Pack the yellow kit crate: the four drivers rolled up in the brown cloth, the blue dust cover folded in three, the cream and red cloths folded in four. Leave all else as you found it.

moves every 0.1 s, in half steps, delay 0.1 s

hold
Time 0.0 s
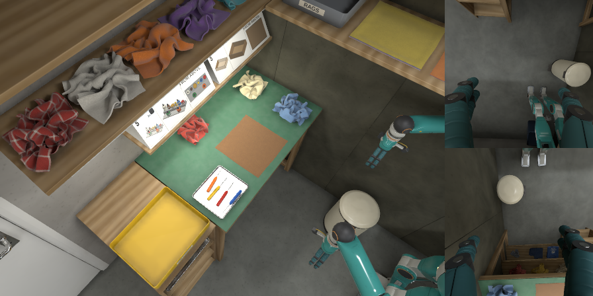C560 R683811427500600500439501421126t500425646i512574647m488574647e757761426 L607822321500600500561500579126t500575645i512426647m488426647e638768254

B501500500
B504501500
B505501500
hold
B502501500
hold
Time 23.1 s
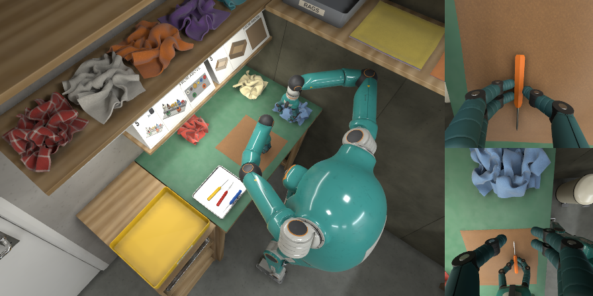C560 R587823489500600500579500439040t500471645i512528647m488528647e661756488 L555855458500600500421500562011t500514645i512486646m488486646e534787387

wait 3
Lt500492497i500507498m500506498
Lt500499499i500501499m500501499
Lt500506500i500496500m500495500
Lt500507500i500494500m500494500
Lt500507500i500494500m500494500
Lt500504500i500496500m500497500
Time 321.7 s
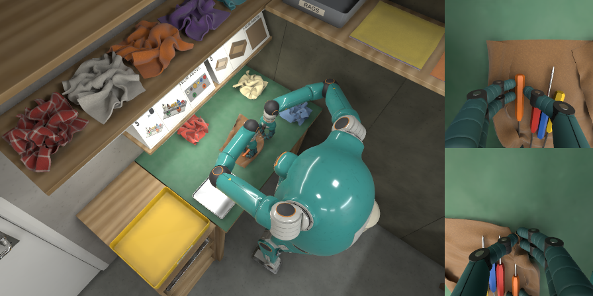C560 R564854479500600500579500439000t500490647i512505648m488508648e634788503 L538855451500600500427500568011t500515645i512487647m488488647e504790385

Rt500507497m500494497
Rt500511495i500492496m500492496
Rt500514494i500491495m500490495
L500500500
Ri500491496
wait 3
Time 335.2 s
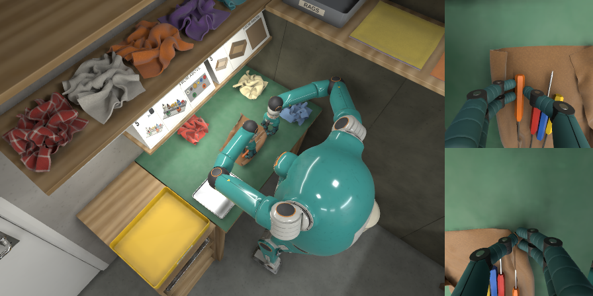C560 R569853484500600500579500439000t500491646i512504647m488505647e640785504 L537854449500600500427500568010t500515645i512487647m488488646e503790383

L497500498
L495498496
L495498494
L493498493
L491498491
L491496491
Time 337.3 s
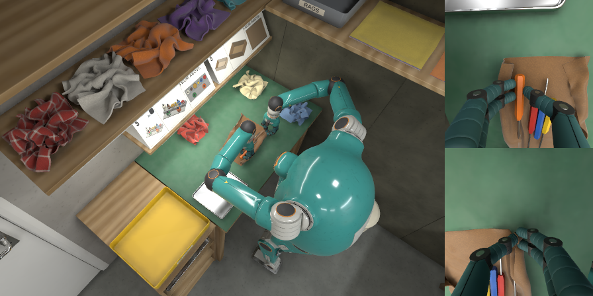C560 R569853484500600500579500439000t500491646i512504647m488505647e640785504 L534851446500600500426500567010t500515645i512487646m488488646e499788380

L499490504
L499490504
L500490503
L500488503
L499490504
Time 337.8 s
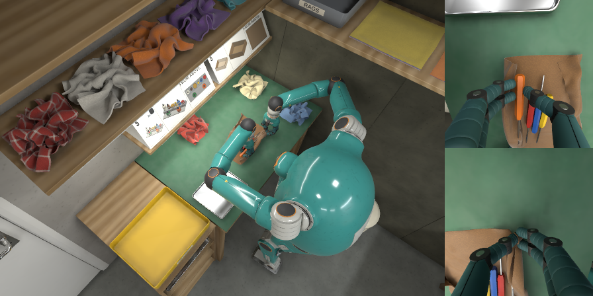C560 R569853484500600500579500439000t500491646i512504647m488504647e640785504 L533848447500600500426500567010t500515645i512487646m488488646e499786381

L499494509
L499498512
L499498512
L499498512
L500498510
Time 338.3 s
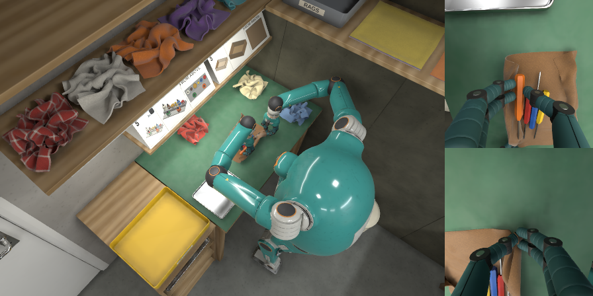C560 R569853484500600500579500439000t500491646i512504647m488504647e640785504 L533847450500600500426500567010t500515645i512487646m488488646e500785383

L500498510
L501498513
L501500513
L500500510
L500500510
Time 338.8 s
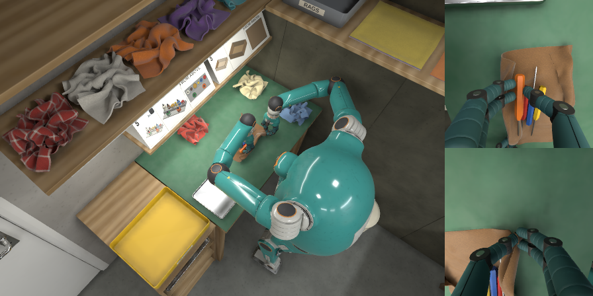C560 R569853484500600500579500439000t500491646i512504647m488504647e640785504 L533846453500600500426500567010t500515645i512487646m488488646e502785385

L501498513
L501498513
L501498513
L500500510
L500502510
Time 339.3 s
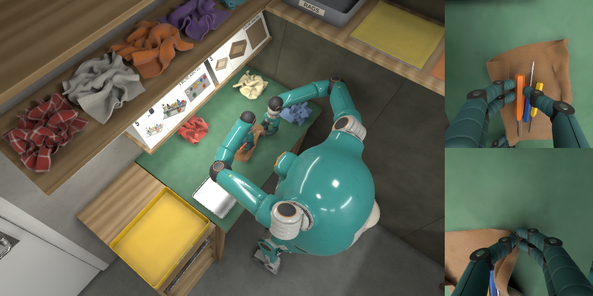C560 R569853484500600500579500439000t500491646i512504647m488504647e640785504 L533846456500600500426500567010t500515645i512487646m488488646e504784387

L502504511
L502504511
L499502512
L499502512
L502504511
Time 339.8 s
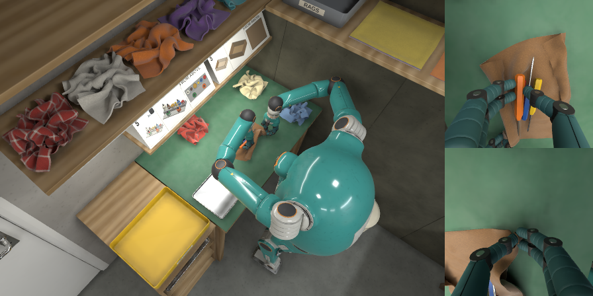C560 R569853484500600500579500439000t500491646i512504647m488504647e640785504 L533847459500600500426500567010t500515645i512487646m488488646e506784389

L503508507
L499510504
L499510502
L499508502
L502506501
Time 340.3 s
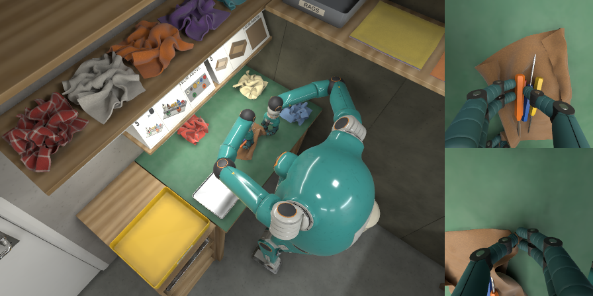C560 R569853484500600500579500439000t500491646i512504647m488504647e640785504 L533849460500600500426500567010t500515645i512487646m488488646e508785391

hold
L500500500
hold
hold
hold
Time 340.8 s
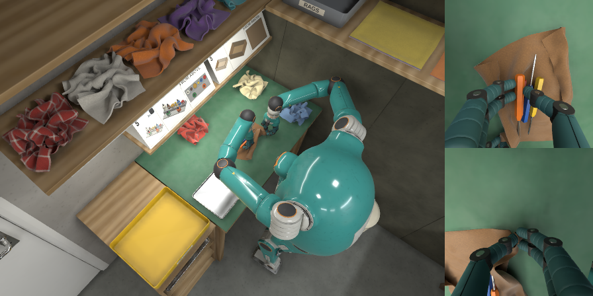C560 R569853484500600500579500439000t500491646i512504647m488504647e640785504 L534849461500600500426500567010t500515645i512487646m488488646e508785391

L500498500
L500494497
L498490496
L499492494
L499494492
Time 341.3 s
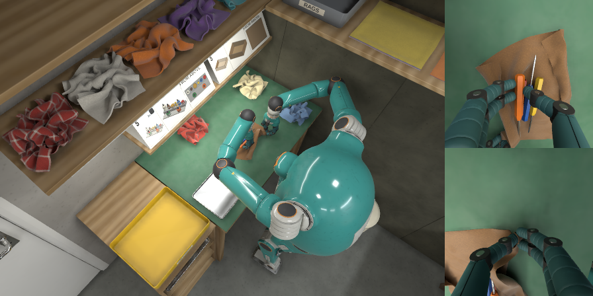C560 R569853484500600500579500439000t500491646i512504647m488504647e640785504 L533848460500600500426500567010t500515645i512487646m488488646e508784390

L498496489498502499500
L498496489
L499498487
L499498487
L501500488
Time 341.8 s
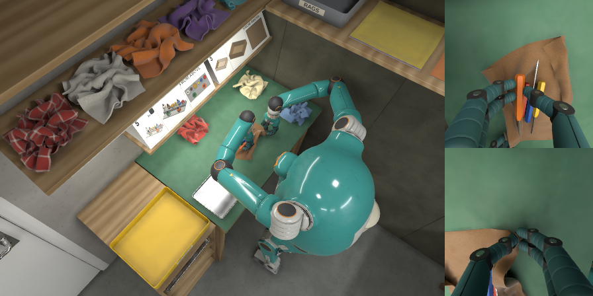C560 R569853484500600500579500439000t500491646i512504647m488504647e640785504 L533847457500600500427501568010t500515645i512487646m488488646e505784388

L500500490
L500500490
L501500488
L501502488
L501502488
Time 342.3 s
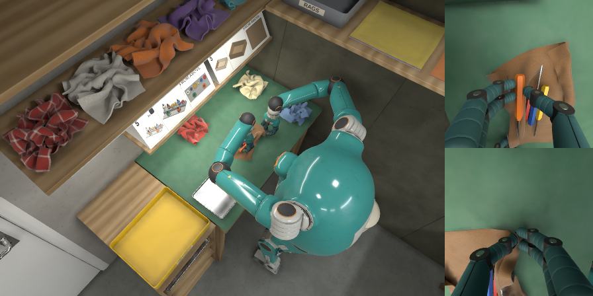C560 R569853484500600500579500439000t500491646i512504647m488504647e640785504 L533847454500600500427501568010t500515645i512487646m488488646e503785386

L501502488
L501502488
L498500489
L498500489
L500502490
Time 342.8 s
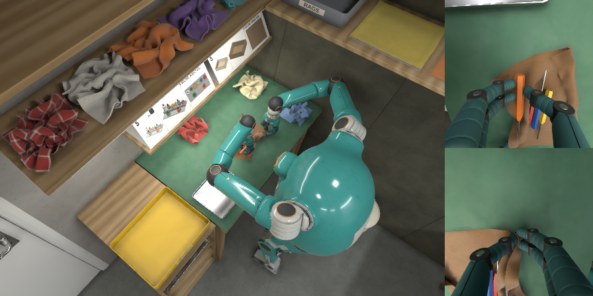C560 R569853484500600500579500439000t500491646i512504647m488504647e640785504 L533847451500600500427501568010t500515645i512487646m488488646e501785384

L501502488
L500500490
L498500489
L498502489
L498502489
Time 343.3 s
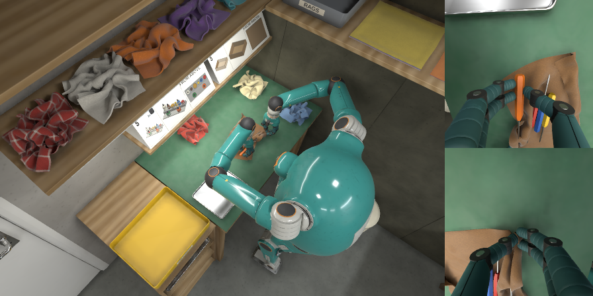C560 R569853484500600500579500439000t500491646i512504647m488504647e640785504 L533848448500600500427501568010t500515645i512487646m488488646e500786382

L495500489
L494500491
L494502491
L493502490
L493502490
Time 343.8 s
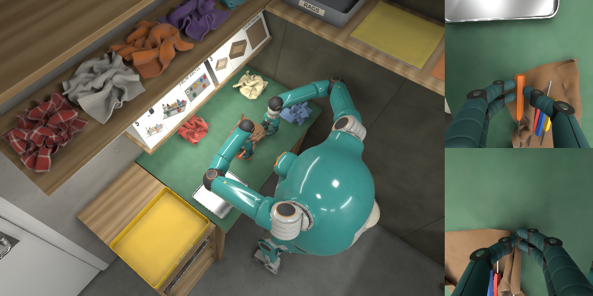C560 R569853484500600500579500439000t500491646i512504647m488504647e640785504 L532848445500600500427501568010t500515645i512487646m488488646e498786379

L495500489
L494500491
L494500491
L494500491
L494500491
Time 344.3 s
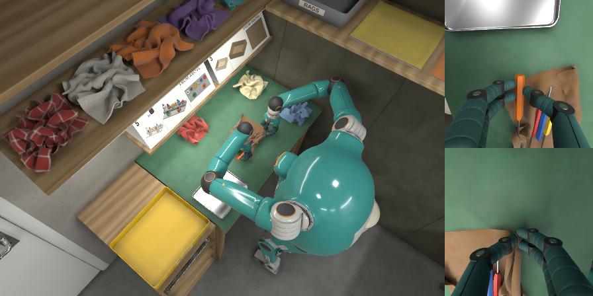C560 R569853484500600500579500439000t500491646i512504647m488504647e640785504 L530848442500600500427501568010t500515645i512487646m488488646e496786377

L495500494
hold
hold
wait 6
R502500501 L498500499
R503498502 L495500496
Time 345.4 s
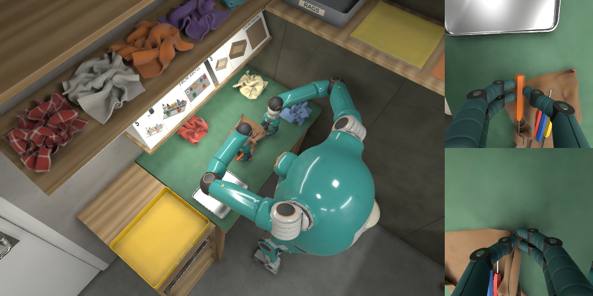C560 R569853484500600500579500439000t500491646i512504647m488504647e640785504 L529848441500600499427501568010t500515645i512487646m488488646e495786375

R503498502 L495500494502500501500
R502498504 L493500493
R504498505 L493500493
R505498506 L493500493
L493500493
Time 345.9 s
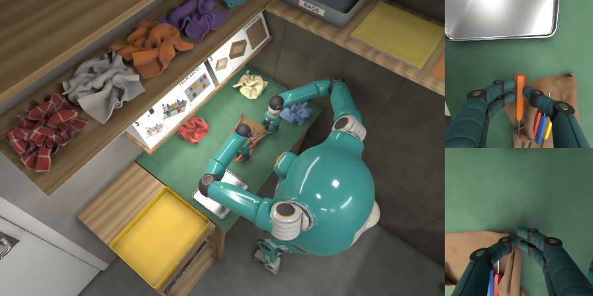C560 R570853485500600500579500439000t500491646i512504647m488504647e641784504 L528848440500600500427500568010t500515645i512487646m488488646e494786374

R505498504 L493498493
R505498504 L493498493
R504498505 L495500494
R504500505 L495500494500498500500
L495500494
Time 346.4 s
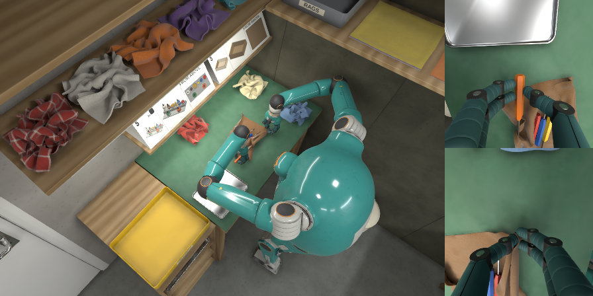C560 R571852486500600500579500439000t500491646i512504647m488504647e642783504 L526848438500600500427500568010t500515645i512487646m488488646e493786372

hold
hold
hold
hold
hold
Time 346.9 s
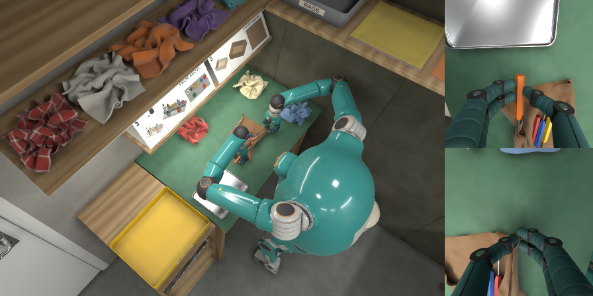C560 R571852486500600500579500439000t500491646i512504647m488504647e643783504 L526848437500600500426500568010t500515645i512488646m488488646e492786371

hold
hold
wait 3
R502500501
L498498499
R503498502 L497498498
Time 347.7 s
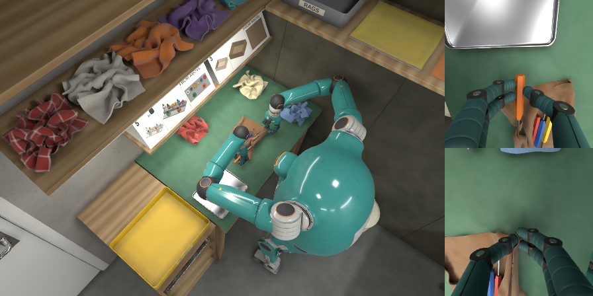C560 R571852486500600500579500439000t500491646i512504647m488504647e643783504 L526848437500600500426500568010t500515645i512488646m488488646e492786371

R502498504 L495498496
R504498505 L495498494
R505498506 L493498493
R505498506 L493498493
R506500509 L491498491499500502500
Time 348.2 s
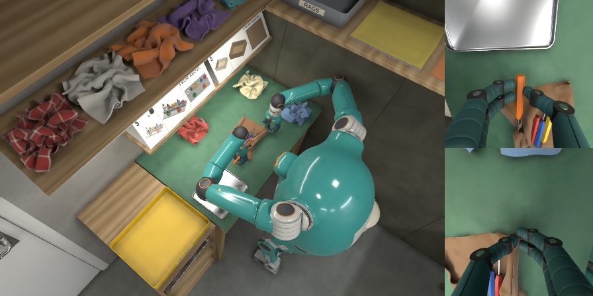C560 R572851487500600499579500439000t500491646i512504647m488504647e643783504 L525848436500600500426500568010t500515645i512488646m488488646e491786370

R505500506 L493498493
R504498505502498501500 L493498493
R505498506 L493498493
L492500494
R502500504 L495500496
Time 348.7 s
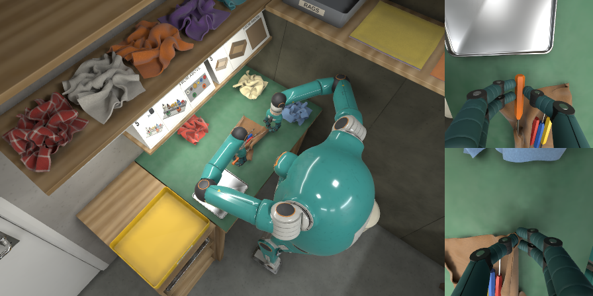C560 R573851488499600500580501439000t500491646i512504647m488504647e645782504 L523847435499600500426500568010t500515645i512488646m488488646e490785368

hold
hold
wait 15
L498498499
L498496499
L498494496
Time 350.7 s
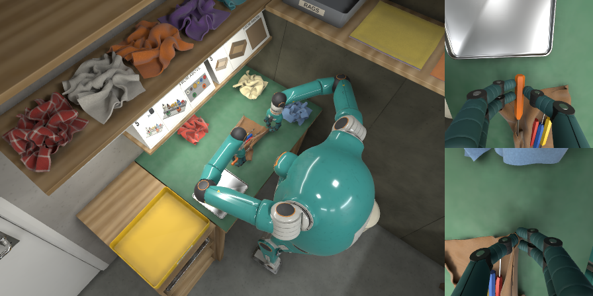C560 R573851488499600500580501439000t500491646i512504647m488504647e645781504 L523847434500600500427500568010t500515645i512488646m488488646e490785367

L496490495499500502500
L494488495
L494490495497500500500
L495490494497500500500
R503500502 L495490494
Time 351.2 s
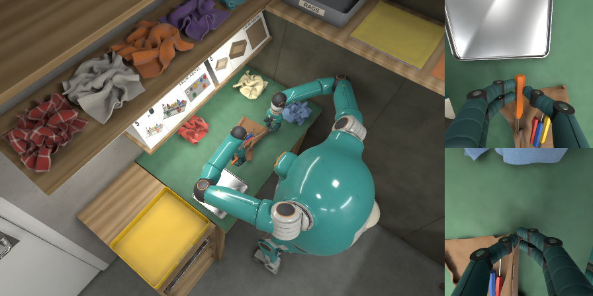C560 R573851488499600500580501440000t500491646i512504647m488504647e645781504 L522845433499600499427500568010t500515645i512488646m488488646e490784367

L495490494499500502500
L496490495
L495490496497500500500
L497488498497500500500
L498488496
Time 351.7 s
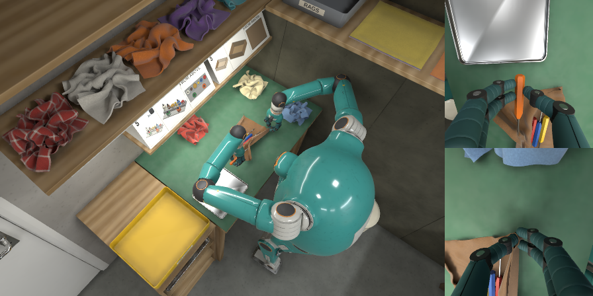C560 R573851489500600500580501439000t500491646i512504647m488504647e645781504 L521842432498600497427500568010t500515645i512488646m488488646e489782367

L496490495499500502500
L496490495
L498490496499500502500
L497490498
L497490498497500500500
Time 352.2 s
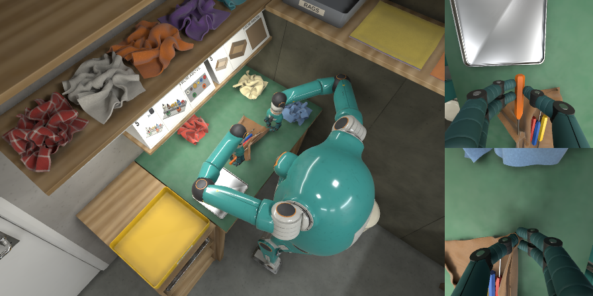C560 R573851489500600500580501439000t500491646i512504647m488504647e645781504 L520839431497600496427500568010t500515645i512488646m488488646e488780367

L495490496
L497492498499500502500
L498492496
hold
hold
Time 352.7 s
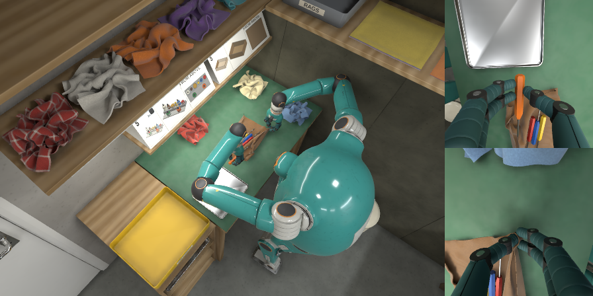C560 R573851489500600500580501439000t500491646i512504647m488504647e645781504 L519837430496600495427500568010t500515645i512488646m488488646e488779367

hold
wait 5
Rt500514493i500491495m500492496
Rt500500497i500504498m500504499
Rt500490499i500513499m500514500
Rt500488499i500515499m500515500
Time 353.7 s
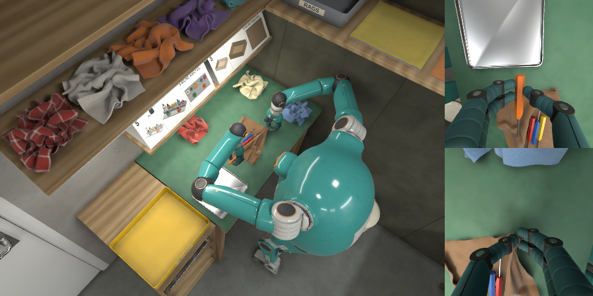C560 R573851489500600500580501439000t500491646i512505647m488505646e645781504 L519837430496600495427500568010t500515645i512488646m488488646e488778367

Rt500488501i500514501m500514501
Rt500495501i500507501m500506501
Ri500502500m500502500
hold
Ri500499500
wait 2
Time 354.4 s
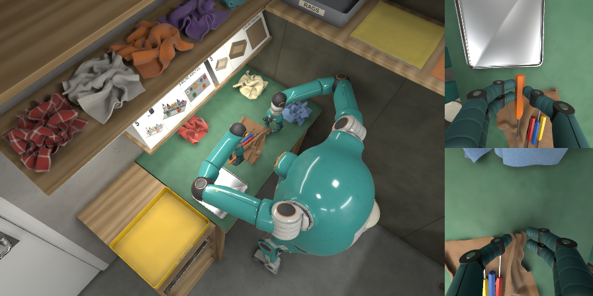C560 R573851489500600500580501439023t500480646i512519646m488519646e645781504 L519837430496600495427500568010t500515645i512488646m488488646e488778367

R500492500 L505500514
R502482501t500498500i500502500m500502500 L511500525501500498500
R502472504 L518502540504502495500
R502468504498500499500t500497500i500503500m500503500 L521502550505504496500
R499468504 L522502555505504496500
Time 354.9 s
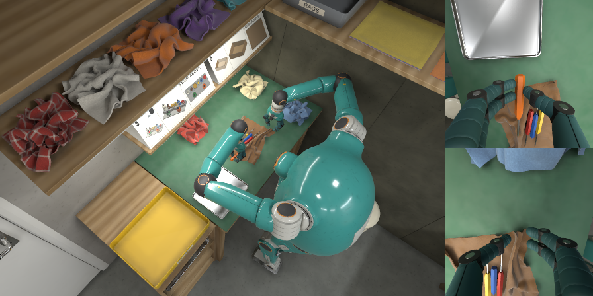C560 R573847489500600500580501439025t500478646i512520647m488521647e646779504 L522837437498600496427501569010t500515645i512488646m488488646e490779371

R496472505 L521504557505504496500
R486478512 L518508557505502496500
R472482522 L516510556
R460488528 L515514551
R454490533i500501500 L513514544502502501500
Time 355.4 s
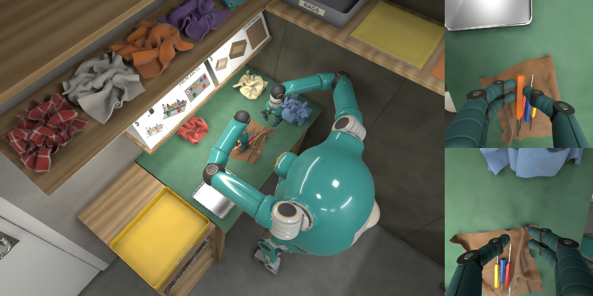C560 R569840493500600500580500439029t500477646i512522647m488522647e643777505 L527839452500600499429501570010t500515645i512488646m488488646e498780382

R452492537 L510514537
R452494537500502500500 L508514530
R453496535 L505516524
R453496535 L504516518500502500500
R449498533 L505518511
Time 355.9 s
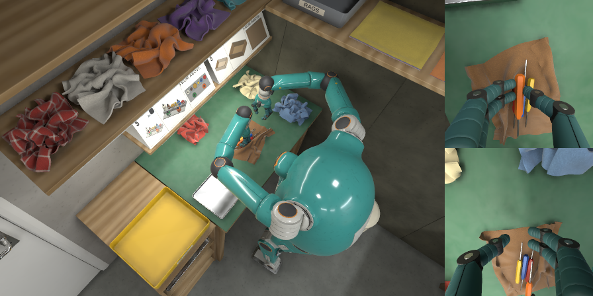C560 R556838503501600499579499439029t500477646i512523647m488522647e631779505 L529843461500600500430500571010t500515645i512488646m488488646e505780390

R446500527 L504518505
R443504521 L502520504
R444504516 L502520504
R453506511 L502516501
R467504505 L500510500
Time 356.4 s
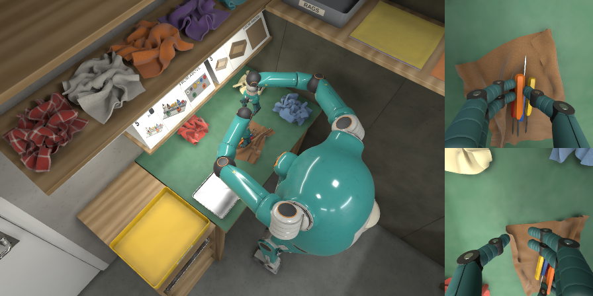C560 R541839509501600499579499439029t500477646i512523647m488522647e617781504 L530848462500600499430500572010t500515645i512488646m488488646e508783391

R484504501 L500506500
hold
R500500500
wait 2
L500502500
L500506500
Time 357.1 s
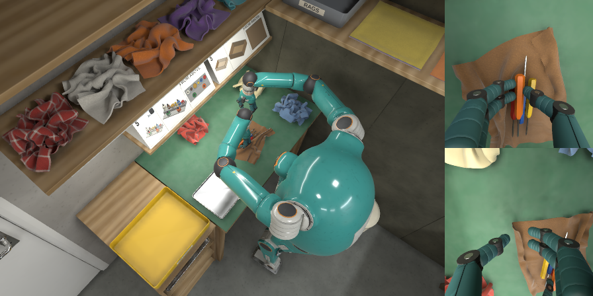C560 R538840509500600499579500439029t500477646i512523647m488522647e612781502 L530849462500600500430500572010t500515645i512488646m488488646e508783391

L500508500
L500506500
L500504500502498501500
hold
L500500500500500500500
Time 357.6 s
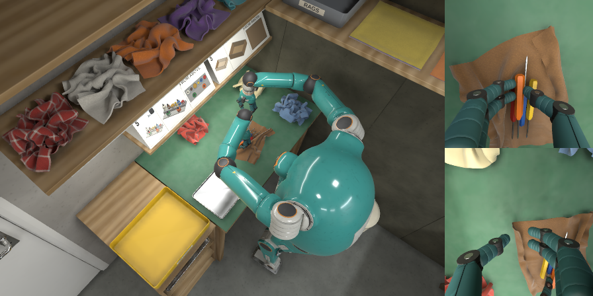C560 R538840509500600500579500439029t500477646i512523647m488522647e612781503 L530851462500600500430500571010t500515645i512488646m488488646e509784391

hold
hold
hold
hold
Lt500485493i500512495m500511495
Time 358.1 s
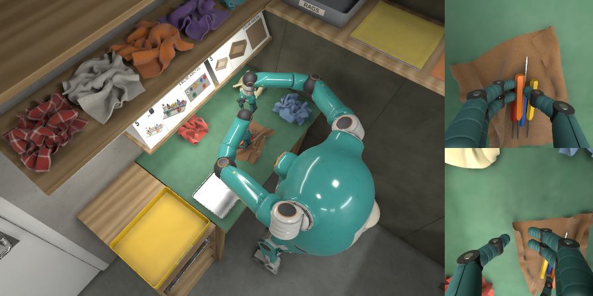C560 R538840509500600499579500439029t500477646i512523647m488522647e612781502 L530851462500600500430500571010t500515645i512488646m488488646e509784391

Lt500492497i500505498m500504498
Lt500501500i500497500m500497500
Lt500504500i500495500m500494500
Lt500505500i500495500m500494500
Lt500504500i500496500
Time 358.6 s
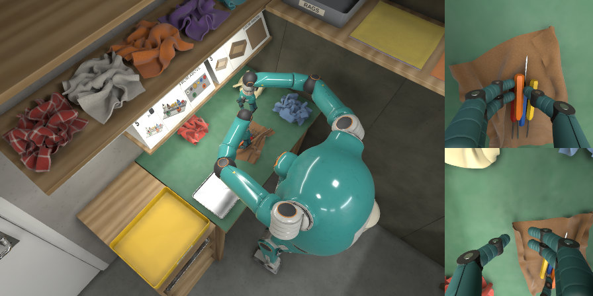C560 R538840509500600499579500439029t500477646i512523647m488522647e612781502 L530851462500600500430500571014t500516645i512485647m488485646e509784391

Lt500502500i500498500m500498500
hold
Lt500499500
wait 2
R498504499 L500486500500498500500t500501500
R495508496 L498472499500496500500t500503500i500498500m500498500
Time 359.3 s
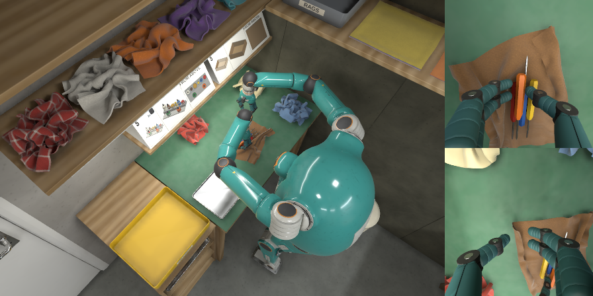C560 R538840509500600500579500439029t500477646i512523647m488522647e612781502 L530851462500600500430500571020t500519645i512481647m488481646e509784391

R492514497 L486466495500488500500
R490518497503500500500 L471468489498482499500t500503500i500497500m500497500
R491516499 L453478483498480499500
R493510500 L442488478500482500500t500502500i500498500m500498500
R494508501 L437496474500484500500
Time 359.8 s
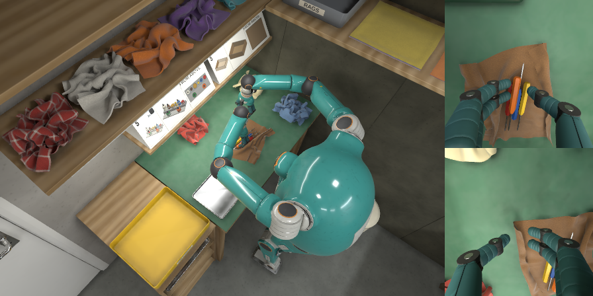C560 R536843509500600501579500439029t500477646i512523647m488522647e610783502 L524843460500600500422500562026t500522645i512479647m488479646e504780389

R496508499 L439498476500486500500i500499500m500498500
R497506500 L451500482500490500500i500499500
R499506502 L464500489500492500500m500499500
L480500493
hold
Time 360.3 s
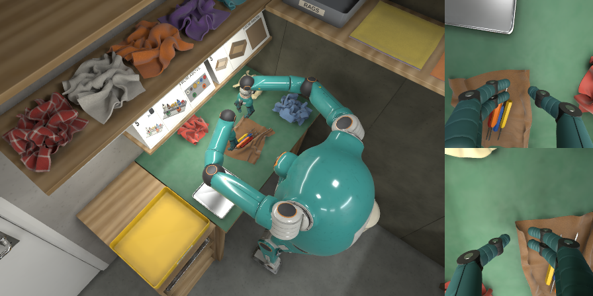C560 R535845509500600501579500439029t500477646i512523647m488522647e609784501 L510843455500600500415500553029t500524645i512477647m488477646e497780381

hold
Li500501500
R500502500 L497504500500498500500i500501500
R500504500500498500500 L494508501500496500500i500501500
R500506500t500501500i500498500m500499500 L494510501500496500500t500498500i500501500m500501500
R499506502499496502500 L493508503500496500500t500494499i500504499m500504499
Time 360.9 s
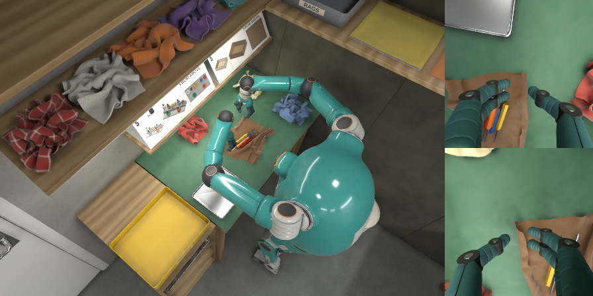C560 R535846509500600501579500439029t500477646i512523647m488522647e609784501 L509844454500600500414500551029t500524645i512478647m488477646e497780381

R500506503 L492508501500496500500t500498500i500502500m500501500
R502504501500498500500 L494510501500496500500t500501500i500499500
R502504501500498500500 L494510501500496500500
R500506500500496500500t500501500i500499500m500499500 L494510501500494500500t500501500i500499500m500501500
R500508500 L494510501500494500500
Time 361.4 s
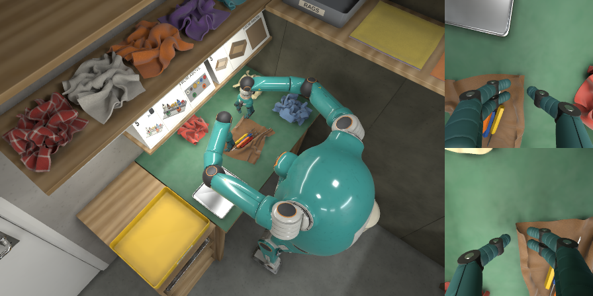C560 R535847509500600500581500441027t500478646i512521647m488521646e609785501 L507846455500600500412500547027t500522645i512479647m488478646e498781381

R500508500498496499500 L494510501500494500500i500501500
R500508503m500499500 L494510501500494500500
R500506503500496500500 L494510501500494500500
R500508500 L496510499
R500508500 L497510500500498500500
